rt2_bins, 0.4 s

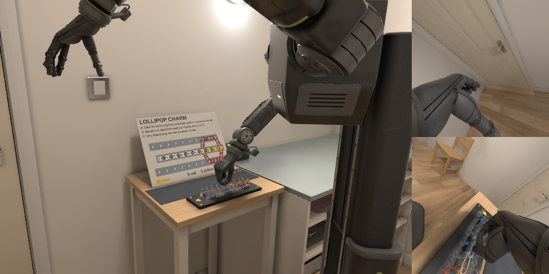R 241 -322 42, 0 0 -100, 77 64 0, 0, tips 14 35 92, 16 43 93, 6 37 53, -9 36 47, -18 35 42. L 568 70 461, 0 0 -100, -100 0 0, 81, tips 13 10 103, 18 -89 104, 3 -89 105, -11 -90 102, -24 -88 86. Base. Camera 238 682 466, 7 -97 -23, -100 -8 1

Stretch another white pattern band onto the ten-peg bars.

0 117 123 126 128 128 128 255 128 128 128 128 128 128 128 128 128 128 128 128 128 128 128 128 128 128 128 128 128 0 128 128 128 128 128 128 128 128 128 128 128 128 128 128 128 128 128 128
